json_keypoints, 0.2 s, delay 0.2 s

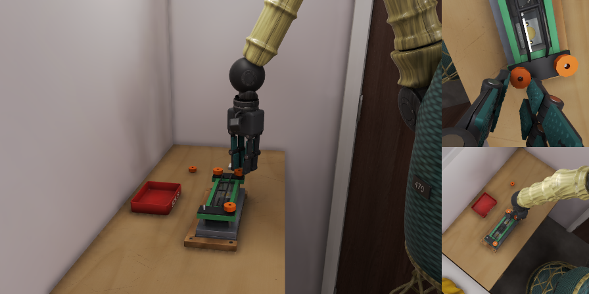R 518 -268 984, 0 0 -100, 72 -69 0, 25. Camera 631 662 1364, -5 -94 -34, -100 5 1
{"arm": {"points": [518.3, -268.4, 1104.5, 502.2, -252.8, 984.5, 534.3, -283.8, 984.4]}}

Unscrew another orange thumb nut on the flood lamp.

{"arm": {"points": [535.1, -273.7, 1105.2, 514.8, -276.7, 985.1, 556.5, -269.9, 985.4]}}
